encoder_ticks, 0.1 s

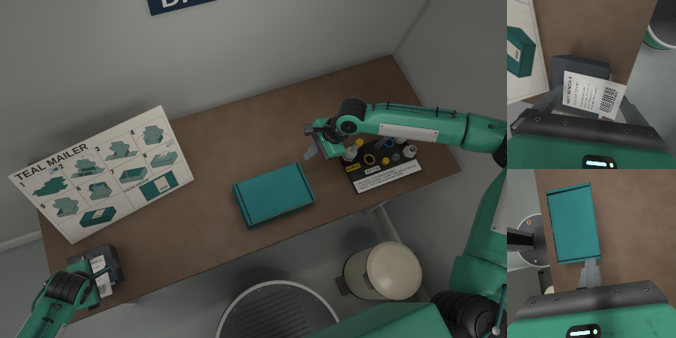R joints 98 51 -114 105 106 -57 -46, 565 -211 181, -1 35 -94, 100 2 0, 0. L joints 96 84 -124 116 71 -57 -52, 456 474 88, 17 0 -98, -98 0 -17, 107. Torso joints 700. Base. Camera 271 160 1163, 30 -19 -94, -36 -93 8
3167,2630,754,3238,3257,1403,1527,0,3143,3000,637,3363,2854,1404,1455,107,700,0,0,2048

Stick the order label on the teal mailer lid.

3163,2642,767,3222,3277,1400,1494,0,3151,2995,646,3356,2874,1386,1443,107,700,0,0,2048
